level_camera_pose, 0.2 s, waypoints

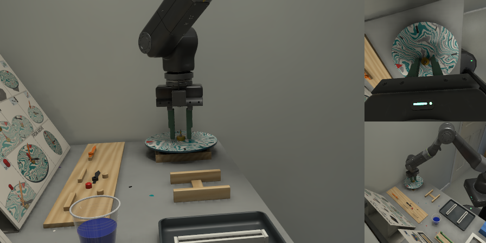R -10 227 839, 0 100 0, 100 0 -3, 29. Camera 275, -1 23 97, 100 3 0
R497557460500600500600500497029

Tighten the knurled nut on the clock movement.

R498557460500600500593500537029
